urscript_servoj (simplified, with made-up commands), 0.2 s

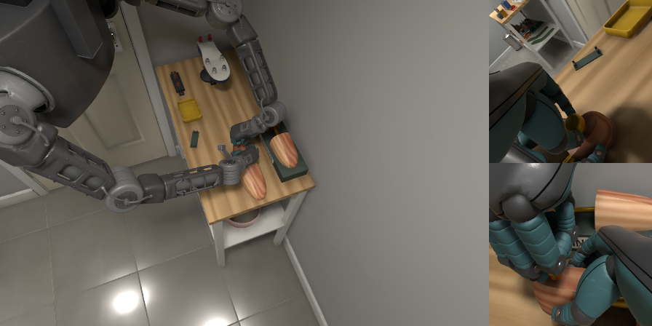R joints 23 -1 -47 52 71 -35 -16, 451 152 32, -36 56 -75, 84 55 1, 46, tips 16 12 124, 21 72 125, 4 74 125, -12 74 121. L joints 74 20 -122 63 -55 74 44, 441 157 83, 0 1 -100, 97 24 0, 11, tips 15 -28 124, 17 -64 125, 6 -44 69, -10 -42 61. Torso joints 631. Base. Camera 558 -513 1108, -7 49 -87, 98 21 4
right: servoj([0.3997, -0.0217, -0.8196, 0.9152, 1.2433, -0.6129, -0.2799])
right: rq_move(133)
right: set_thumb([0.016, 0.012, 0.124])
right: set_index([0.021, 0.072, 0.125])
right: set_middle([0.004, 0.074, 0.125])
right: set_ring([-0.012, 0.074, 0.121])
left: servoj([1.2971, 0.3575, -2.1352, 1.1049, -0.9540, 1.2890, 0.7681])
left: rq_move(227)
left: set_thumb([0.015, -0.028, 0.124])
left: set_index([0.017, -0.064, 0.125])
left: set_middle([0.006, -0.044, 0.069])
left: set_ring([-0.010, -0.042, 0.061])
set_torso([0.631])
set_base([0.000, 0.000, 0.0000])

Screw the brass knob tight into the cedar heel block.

right: servoj([0.4004, -0.0219, -0.8204, 0.9151, 1.2417, -0.6137, -0.2767])
right: rq_move(172)
right: set_thumb([0.015, 0.036, 0.120])
right: set_index([0.020, 0.061, 0.123])
right: set_middle([0.004, 0.067, 0.123])
right: set_ring([-0.012, 0.070, 0.120])
left: servoj([1.2960, 0.3569, -2.1355, 1.1031, -0.9547, 1.2881, 0.7670])
left: rq_move(255)
left: set_thumb([0.011, -0.042, 0.121])
left: set_index([0.021, -0.050, 0.121])
left: set_middle([0.006, -0.044, 0.070])
set_base([0.000, 0.000, 0.0001])
